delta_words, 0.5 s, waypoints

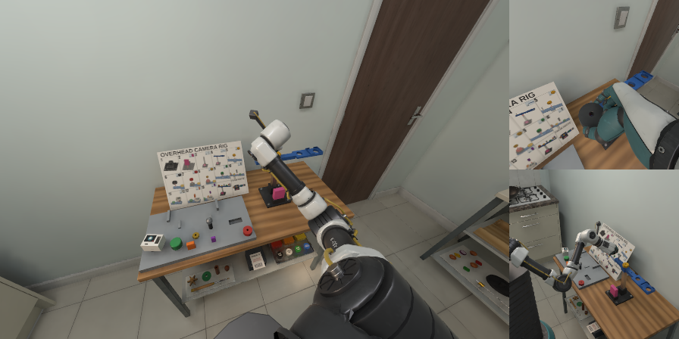R 30 382 629, -46 82 33, 58 0 81, 30, tips 14 16 124, 14 78 125, 6 45 63, -10 43 56, -22 41 51. Base. Head -41 36. Camera 710, 1 61 79, 100 -2 0

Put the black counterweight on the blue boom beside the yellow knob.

R right 14 down 1 away 50 cw 7 close 15t504536490i505464489m500500500r500500500l501499501 B500500500 E500500
